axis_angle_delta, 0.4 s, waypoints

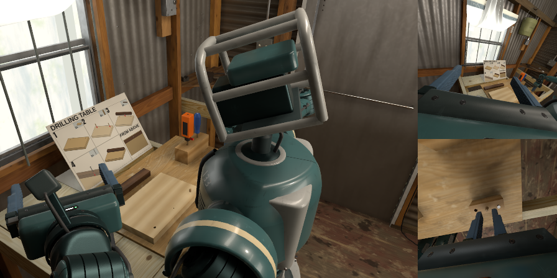R 229 -603 979, 0 1 -100, -21 -98 -1, 21. L 292 251 1405, 73 -68 -7, -68 -73 -1, 110. Base. Camera -23 541 1702, 25 -83 -50, -95 -30 3

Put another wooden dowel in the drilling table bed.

right position: 0.0 0.1 -3.0; rotation: -0.49 -0.87 0.00 0.6
left position: 0.0 0.0 0.0
